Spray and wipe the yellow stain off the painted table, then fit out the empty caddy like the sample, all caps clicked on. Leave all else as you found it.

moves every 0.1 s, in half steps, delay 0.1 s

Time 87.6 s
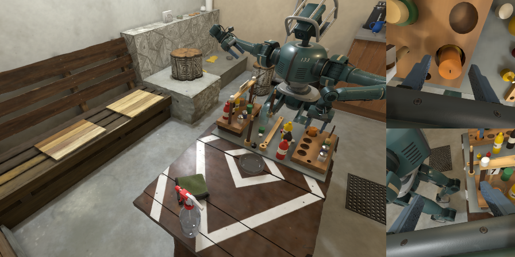C538 R570610571573556461452501412092e557609656 L656675465501600500419501558062e729613460

L441436460499480498500
L432442453500478500500
L428452451500478500500e428462491
L423464447500478500500
L419478445498478501500
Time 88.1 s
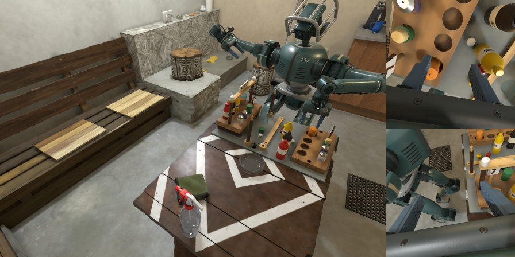C538 R570610571573556461452501412092e557609656 L639660454502600500409502542062e715605457

L417490444498476501500
L416498442500478500500
L416502442500478500500
L418502443498478501500
L425502446498480501500
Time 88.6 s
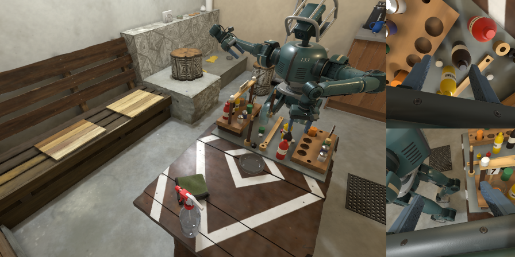C538 R570610571573556461452501412092e557609656 L618658439502600500403502522062e691603457

L435502454498484501500
L451504465498488501500
L469502477498492501500
hold
L498500497
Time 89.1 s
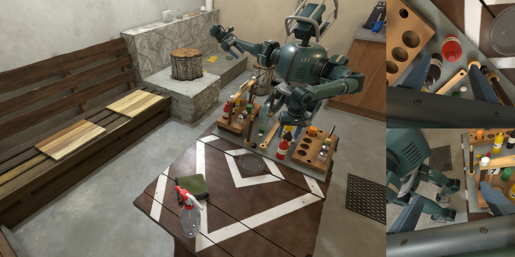C538 R570610571573556461452501412092e557609656 L604658430502600500401502510062e671605462

hold
hold
L499530498
L498558497499498498500e499518498
L498574497
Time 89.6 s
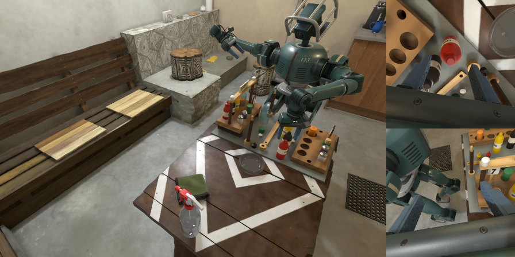C538 R570610571573556461452501412092e557609656 L604662430502600500401502510062e671606462

L499568498
L500562500
L502550499
L501528502
hold
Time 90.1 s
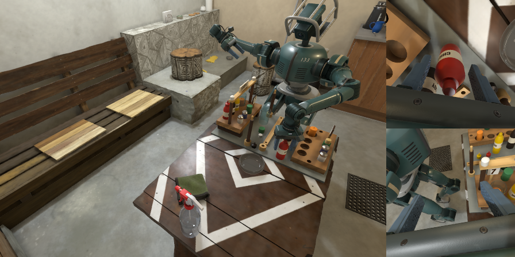C538 R570610571573556461452501412092e557609656 L604677429503600499401503510062e670613461

L500500500
hold
L500500500500500500475
hold
hold
hold
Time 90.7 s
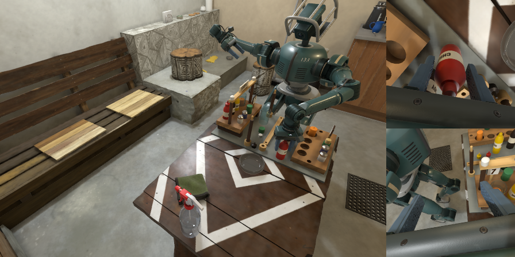C538 R570610571573556461452501412092e557609656 L604678429502600499401502510047e671614461

hold
L500500500500500500494
L500496500
L504474495
L509448492
L524430485499500503500
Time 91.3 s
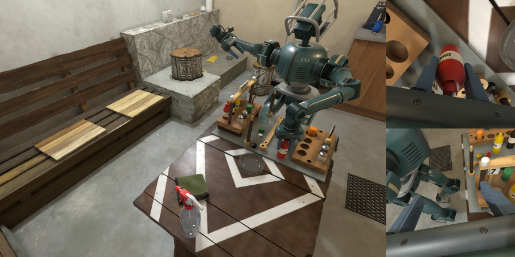C538 R570610571573556461452501412092e557609656 L605675429502600499401502510040e671613461

L541428486
L564448497
L580474513
L583502515
L576518511
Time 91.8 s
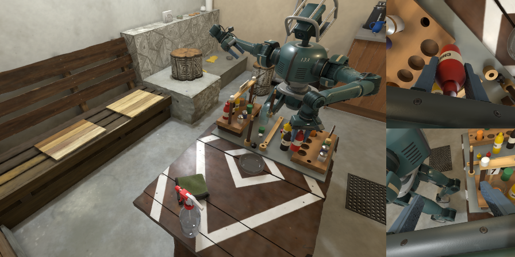C538 R570610571573556461452501412092e557609656 L620662429501600499400501510040e686606457

L554528506502502499500e553504494
L530530502
L510518501
L503508501
L500500500
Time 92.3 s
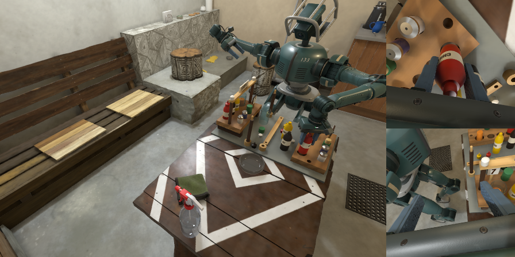C538 R570610571573556461452501412092e557609656 L629668430501600499401501511040e699607456

hold
hold
L500504500
L500508500
L500512500
L500512500
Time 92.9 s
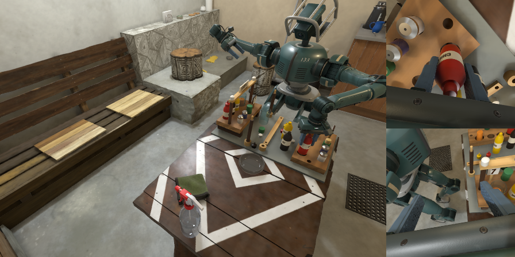C538 R570610571573556461452501412092e557609656 L629669429501600499401501511040e699607456

L500510500
L500510500
L500510500
L500512500
L500510500
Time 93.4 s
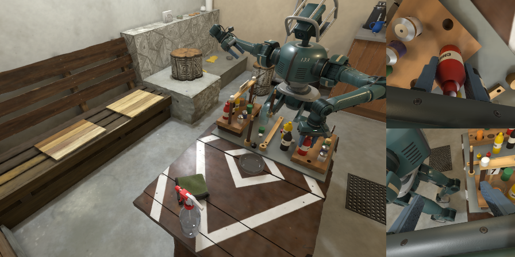C538 R570610571573556461452501412092e557609656 L629672429501600499401501511040e698609455

L500510500
L500510500
L500512500
L500510500
hold
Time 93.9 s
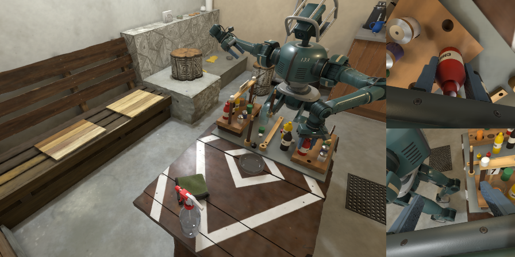C538 R570610571573556461452501412092e557609656 L630676429501600499401501511040e698610455

hold
L500502500501500502522
hold
hold
hold
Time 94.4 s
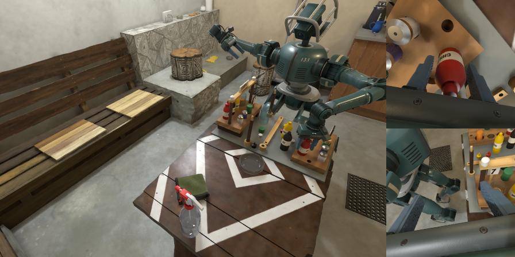C538 R570610571573556461452501412092e557609656 L629676429501600500401501511058e698610455

hold
hold
L500490500
L500464500
L497436502
L491416513500502500500
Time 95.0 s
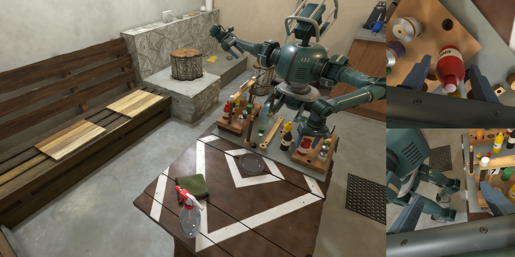C538 R570610571573556461452501412092e557609656 L629671429500600500401500511062e699609455

L481418529499508498500
L462436553499514498500e476464511
L449460573500518500500e463472509
L443478582500522500500e459480510
L441494583502522499500e452488510
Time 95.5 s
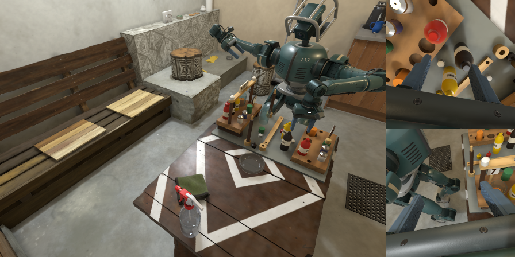C538 R570610571573556461452501412092e557609656 L621655442501600499402501521062e694601457

L441512583502522499500e447494510
L443528582500522500500
L445538578501522502500
L446546575501520502500
L450558570500520500500
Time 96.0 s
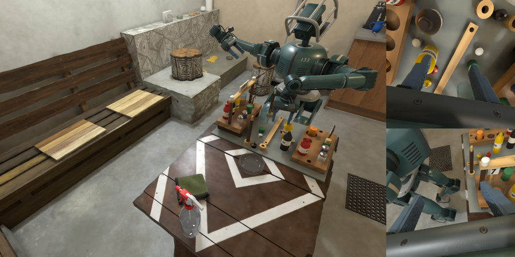C538 R570610571573556461452501412092e557609656 L606660463501600500409501540062e681601460

L456566564500522500500
L461568558500520500500
L466562550501518502500
L473550539501514502500e465518513
L480534525500510500500
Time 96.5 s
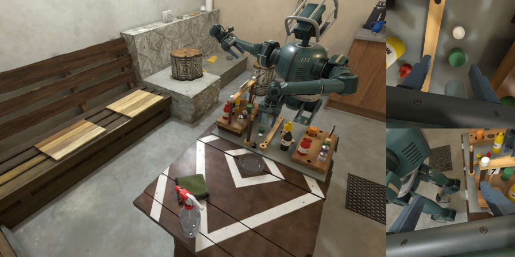C538 R570610571573556461452501412092e557609656 L595677478501600500417501556062e667608463

L491516513
hold
hold
hold
hold
L499524498500500500491
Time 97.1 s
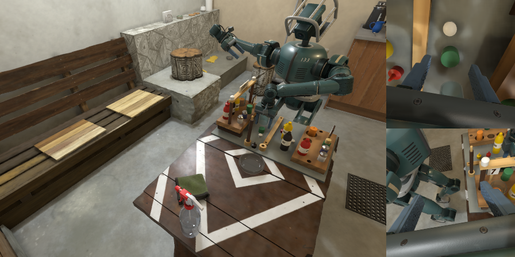C538 R570610571573556461452501412092e557609656 L593680481501600499419501559062e664609465

L501546497
L501552497
L500540500
L500524500
hold
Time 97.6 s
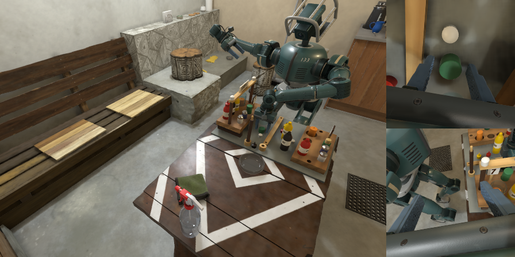C538 R570610571573556461452501412092e557609656 L593689480501600499419501559053e663614465

L500500500
hold
L500500500500500500475
hold
hold
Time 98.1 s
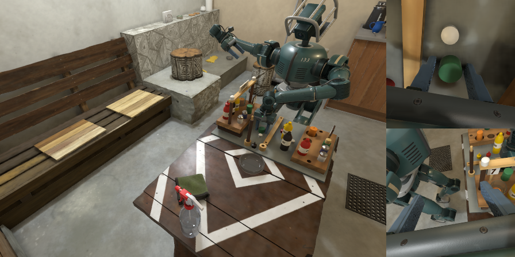C538 R570610571573556461452501412092e557609656 L593690480501600499419501559042e662614465

hold
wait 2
L502496499500500500493
L508472495500500500504
L520444490500498500500
L535424480500494500500
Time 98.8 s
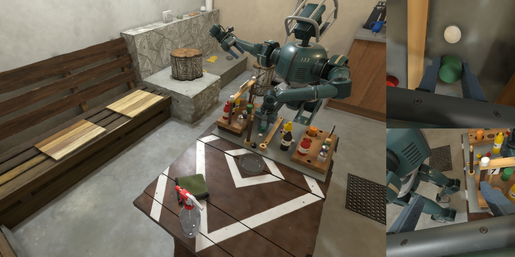C538 R570610571573556461452501412092e557609656 L594686479501600499419501559033e663613464

L549418473500492500500
L556414469500492500500e566454484
L559416469502492499500e566456488
L562422467502490499500
L568432461500488500500
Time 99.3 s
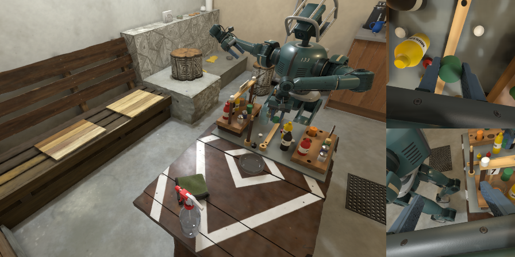C538 R570610571573556461452501412092e557609656 L608665472500600500415500553033e679602460

L577454458499484498500
L586476452501480497500
L591500449502478499500
L593512448500476500500e595516496
L594518450499476498500e592518503
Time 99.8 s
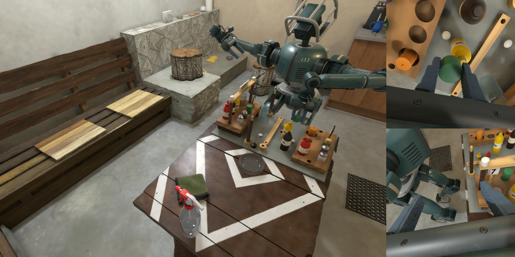C538 R570610571573556461452501412092e557609656 L629657460500600500407500537033e701601457

L592520451499476498500e588522508
L591520449499476498500
L591518449500478500500
L586524452500480500500
L576528459500484500500
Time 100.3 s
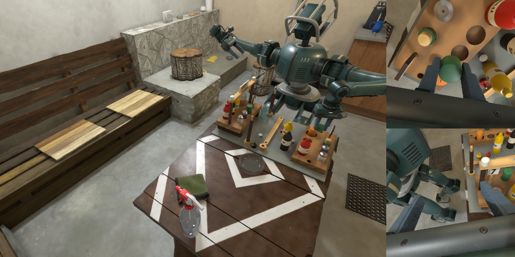C538 R570610571573556461452501412092e557609656 L654662447500600500401500517033e725608459

L554534470499490498500
L531534482
L513522494
hold
L500500500
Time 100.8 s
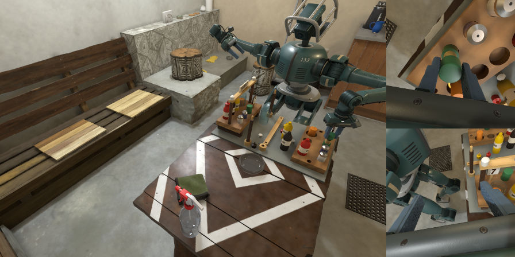C538 R570610571573556461452501412092e557609656 L664669442501600500401501511033e735614463

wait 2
L500500500502502499500
L499500498502504499500
hold
L500500500500502500500
hold
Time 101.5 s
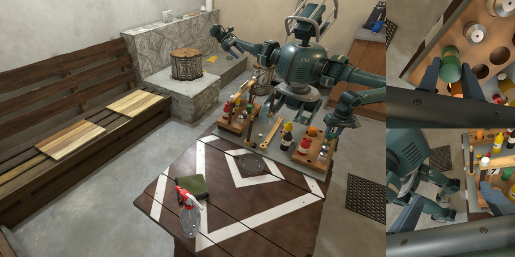C538 R570610571573556461452501412092e557609656 L664669442502600500401502513033e735614462

hold
hold
L500504500
L500510500
L501512502
L501512502
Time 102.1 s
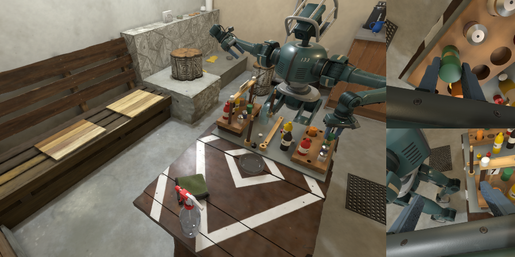C538 R570610571573556461452501412092e557609656 L664671442502600500401502513033e735614462

L500512500
L500512500
L500512500
L500512500
L500512500
